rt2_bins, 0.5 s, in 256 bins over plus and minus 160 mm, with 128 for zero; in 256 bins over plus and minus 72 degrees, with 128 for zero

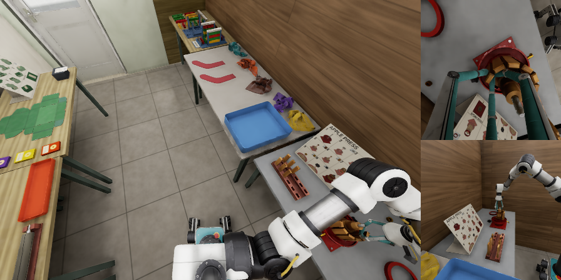R 83 -771 158, 0 0 -100, 64 77 0, 5, tips 0 -13 199, 4 6 198, -4 6 198. Base. Camera 115 -14 1048, 52 -1 -85, -3 -100 -1

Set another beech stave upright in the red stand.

0 128 127 128 128 128 128 247 128 113 133 140 137 134 116 137 134 128 128 128
